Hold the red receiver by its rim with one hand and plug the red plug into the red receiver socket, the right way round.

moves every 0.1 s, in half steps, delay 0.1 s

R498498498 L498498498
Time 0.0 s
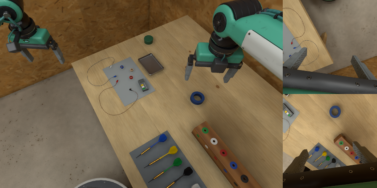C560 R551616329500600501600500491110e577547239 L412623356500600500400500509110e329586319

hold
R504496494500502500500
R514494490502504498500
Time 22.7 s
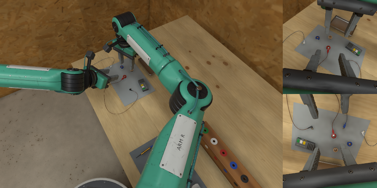C560 R480660382495600493420500559050e535611307 L466658368547563562580500440045e350606326

hold
hold
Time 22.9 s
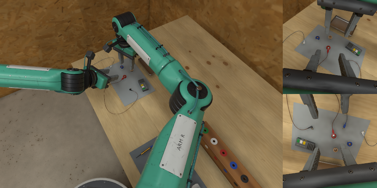C560 R480660381495600493420500559050e535611307 L466658368547563562580500440045e350606326

hold
hold
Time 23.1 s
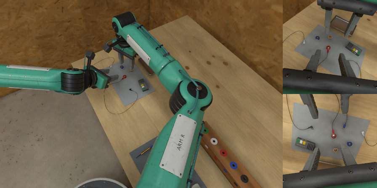C560 R480660381495600493420500559050e535611307 L466658368547563562580500440045e350606326

done
